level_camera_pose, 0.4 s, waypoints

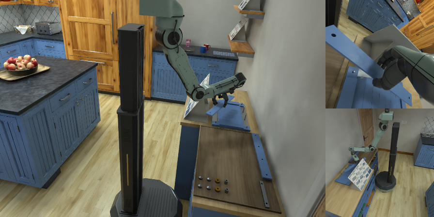R 480 753 1495, 17 98 8, -80 9 59, 44, tips 20 24 149, 31 87 150, 8 87 150, -13 52 67. Base. Camera 912, 3 48 88, 100 -6 0
R620688624517598508420509559044t500500500i500500500m500500500r500500500 B500500500

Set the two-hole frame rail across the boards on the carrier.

R623690654511598515403508521029t503534490i498481495m500483494
